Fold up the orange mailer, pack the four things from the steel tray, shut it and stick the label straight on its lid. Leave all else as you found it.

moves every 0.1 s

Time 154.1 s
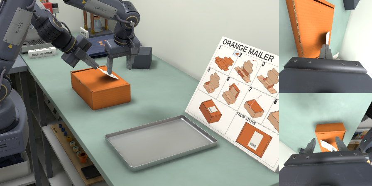C524 R482619563486593535412505453071e432531502 L457625584562571534562429533000e372524581

R519507548499500494500 L489518495
R511509548498500494500 L492516497
R500511549498500494500 L494515498
R484512545 L496512499
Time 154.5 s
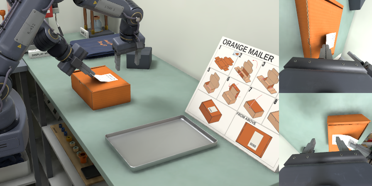C524 R487623584494594532413510453071e437536517 L454632582562571534563429533000e375526576

R474515539e493504527 L498509499
R475522527 L499504499
R482527516 L499501500
R490523507
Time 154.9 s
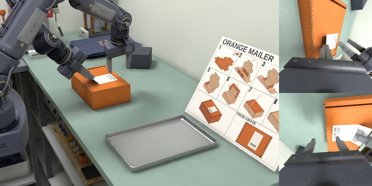C524 R478632597495595532413511453071e436539526 L454635582562571534562429533000e377527574

R496514502 L499500500500500500516
R499506499
hold
hold
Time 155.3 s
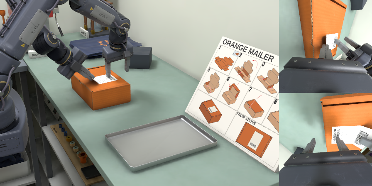C524 R477636597495594533413511453070e436540527 L453635582562571534562429533007e377527574

L500500500
hold
L499499500
L496495498
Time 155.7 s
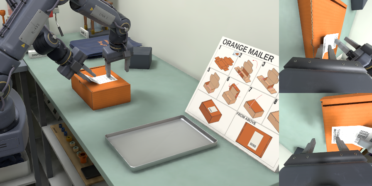C524 R477636597494594532413511453071e436540527 L453635582562571534562429533016e377527574

L491491496500500500514
L486485493
R499501499 L482480492500500500534
R499496499 L476474493
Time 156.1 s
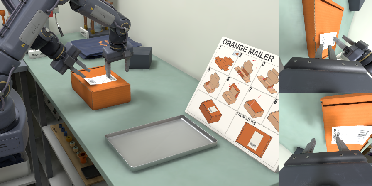C524 R477636597494594532413511453070e436540527 L447628579562571534563429533026e370524577

R496491498 L471470496
R483492491 L469472509
R471498485 L470477523
R477505488 L471480533
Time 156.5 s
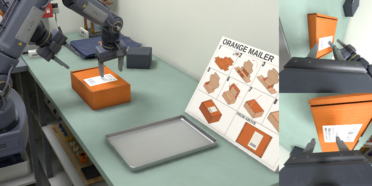C524 R469634593495594533413512453071e433535523 L435616585562571534563429533050e353519590

R491509495 L473482536
R499508499 L474484538
R500502500 L477485534
R500496500 L485490521
